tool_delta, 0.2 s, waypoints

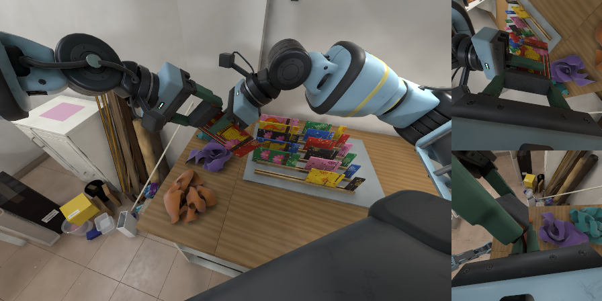R -28 271 332, -67 74 5, 7 0 100, 4. L -48 222 325, 69 61 38, -68 74 5, 74. Base. Camera 507, 0 73 68, 100 0 0

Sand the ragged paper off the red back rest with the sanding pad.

R501498503500500500496 L500510502501500500490 B500500500
